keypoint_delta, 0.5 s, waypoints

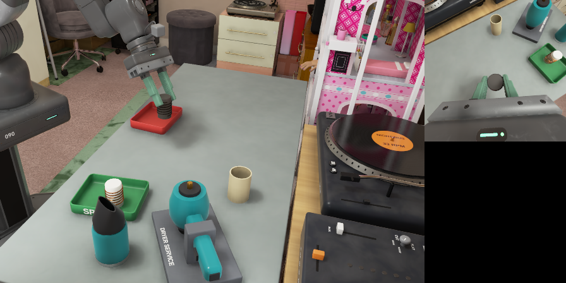R -95 408 853, 43 82 -38, -65 -1 -76, 33. Camera 1356, 3 52 85, 100 -5 0

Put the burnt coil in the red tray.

R460542628501500510516501513
